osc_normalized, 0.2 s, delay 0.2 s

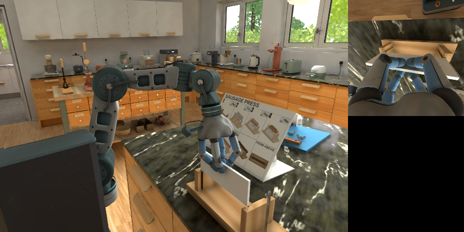R -276 -444 181, -26 -2 -97, 59 -80 -14, 10, tips 0 -15 156, 15 0 155, 0 14 155, -15 0 155. Base. Camera -702 25 553, 78 -54 -32, -58 -81 -3

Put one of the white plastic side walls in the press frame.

[-0.002, 0.003, -0.017, 0.006, 0.000, -0.001, 1.00, 0.000, 0.000, -0.005, 0.006, 0.000, 0.006, 0.000, 0.000, 0.000, 0.000, 0.000, 0.000, 0.000, 0.000, 0.000]
